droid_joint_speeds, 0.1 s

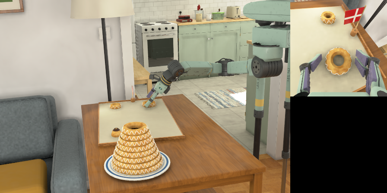R joints 107 77 -85 115 -133 77 48, 616 -459 36, 42 -49 -76, -67 -74 11, 94. Torso joints 619. Base. Camera 1523 1100 614, -47 -83 -29, -86 51 -5

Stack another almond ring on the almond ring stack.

[-0.01, 0.00, 0.00, -0.03, 0.00, -0.02, -0.01, 0.22, 0.000, 0.000, 0.000, 0.00]
